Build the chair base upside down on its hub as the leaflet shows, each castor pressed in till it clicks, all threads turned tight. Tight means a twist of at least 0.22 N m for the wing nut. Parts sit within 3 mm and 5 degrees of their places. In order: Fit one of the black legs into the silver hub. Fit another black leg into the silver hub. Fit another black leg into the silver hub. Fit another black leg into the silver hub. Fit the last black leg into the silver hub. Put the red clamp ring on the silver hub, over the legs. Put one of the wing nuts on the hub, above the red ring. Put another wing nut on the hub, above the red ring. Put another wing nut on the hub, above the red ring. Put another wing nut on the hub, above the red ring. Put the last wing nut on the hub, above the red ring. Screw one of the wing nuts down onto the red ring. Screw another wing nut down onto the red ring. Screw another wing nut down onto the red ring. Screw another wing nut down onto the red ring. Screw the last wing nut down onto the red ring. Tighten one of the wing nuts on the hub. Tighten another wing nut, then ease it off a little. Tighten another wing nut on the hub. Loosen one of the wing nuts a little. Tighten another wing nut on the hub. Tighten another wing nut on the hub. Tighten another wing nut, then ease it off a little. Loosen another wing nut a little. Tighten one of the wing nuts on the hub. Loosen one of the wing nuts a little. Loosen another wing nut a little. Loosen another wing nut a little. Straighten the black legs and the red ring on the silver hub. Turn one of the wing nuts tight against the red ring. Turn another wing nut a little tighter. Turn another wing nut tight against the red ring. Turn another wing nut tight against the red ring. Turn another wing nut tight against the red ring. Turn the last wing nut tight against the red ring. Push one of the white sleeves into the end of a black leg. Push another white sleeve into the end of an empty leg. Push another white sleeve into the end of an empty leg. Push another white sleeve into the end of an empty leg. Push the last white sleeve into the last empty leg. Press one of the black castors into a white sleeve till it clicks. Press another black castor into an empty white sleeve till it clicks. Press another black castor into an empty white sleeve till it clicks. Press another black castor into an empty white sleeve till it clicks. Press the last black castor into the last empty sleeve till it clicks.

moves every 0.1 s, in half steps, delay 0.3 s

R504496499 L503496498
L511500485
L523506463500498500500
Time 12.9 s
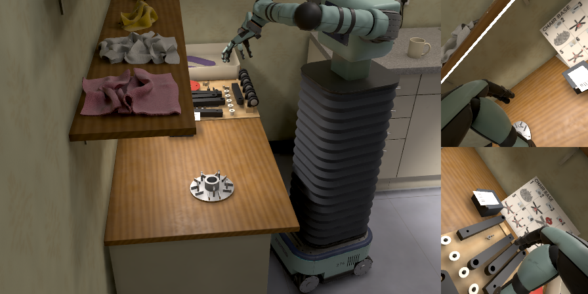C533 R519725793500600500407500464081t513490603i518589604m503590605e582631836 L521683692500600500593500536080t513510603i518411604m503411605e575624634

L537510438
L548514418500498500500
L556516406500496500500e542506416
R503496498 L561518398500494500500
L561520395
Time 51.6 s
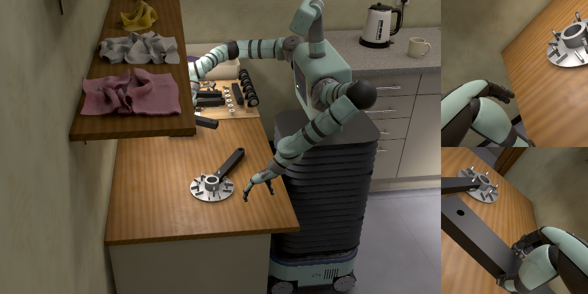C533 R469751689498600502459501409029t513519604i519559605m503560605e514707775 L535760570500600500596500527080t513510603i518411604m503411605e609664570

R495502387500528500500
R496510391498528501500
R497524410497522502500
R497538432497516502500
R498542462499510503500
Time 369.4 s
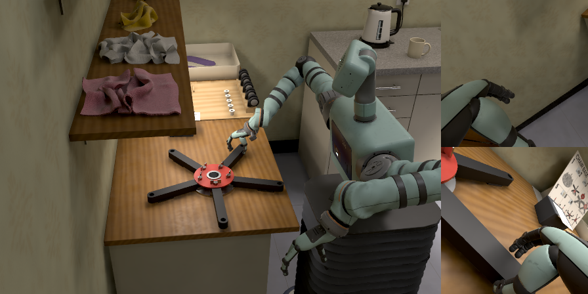C533 R520778670500600501412499547047t513510605i520569605m505569605e590696700 L550709441500600500596500529080t513510603i518411604m503410605e645655454

R503472501
R500464500
R500462500
R502476499t500499500
Rt499498500
R503496501
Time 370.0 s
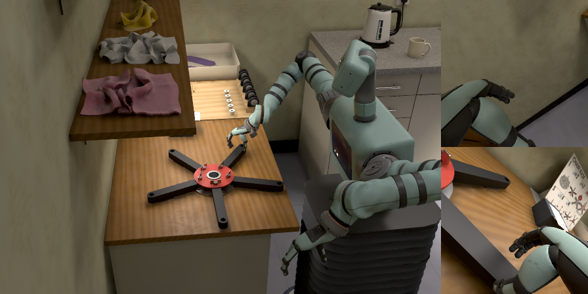C533 R520774670499600501412499547046t513511605i520569605m505569605e589689699 L550709441500600500596500529080t513510603i518411604m503410605e645655454

hold
Rt500499500
hold
Re508516504
Re523536513
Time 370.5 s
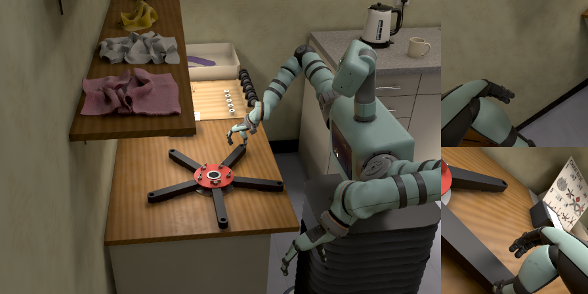C533 R520771670500600501412499547048t512509605i520569605m505569605e588683697 L550709441500600500596500529080t513510603i518411604m503410605e645655454

Re536562517
Re543578517
Re541588511
Re541596503
Re532582497
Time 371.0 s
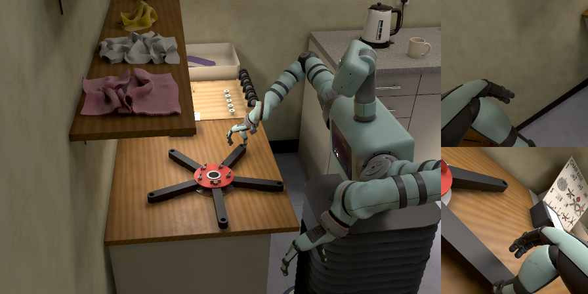C533 R520771670500600501412499547048t513509605i520569605m505569605e592691700 L550709441500600500596500529080t513510603i518411604m503410605e645655454

hold
hold
hold
hold
R498486497500494500500t500501500i500499500m500499500
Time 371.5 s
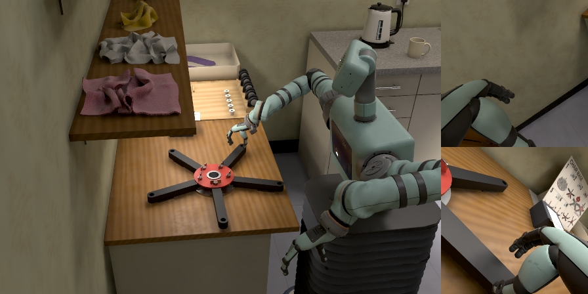C533 R520771670500600501412499547048t513509605i520569605m505569605e601711701 L550709441500600500596500529080t513510603i518411604m503410605e645655454

R494474492500484500500t500507500i500493500m500494500
R487474485500468500500t500512500i500488500m500488500
R481482476500456500500t500512500i500489500m500489500
R474488469500444500500t500503500i500499500m500499500
R471492464497434499500t501507498i499497499m500497499
R470496463497430499500t500502500i500498500m500498500
